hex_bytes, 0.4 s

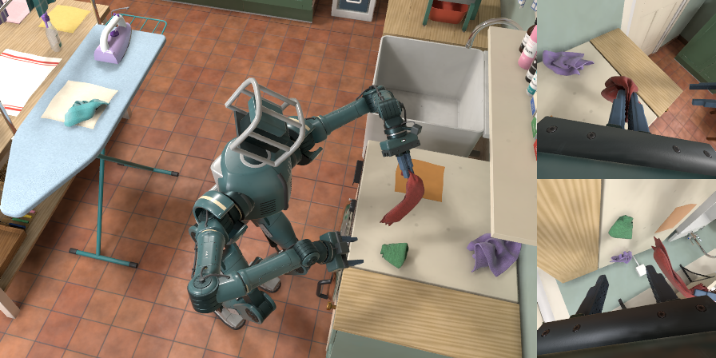R 275 1407 817, 78 53 34, -21 -29 93, 60. L 442 1280 1020, 31 66 -68, -90 -1 -43, 6. Base. Camera 2458, 0 79 61, 100 0 0

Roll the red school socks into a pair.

7629C2A3F7237F550874E7FC7FC7FF800800800EF9800800800
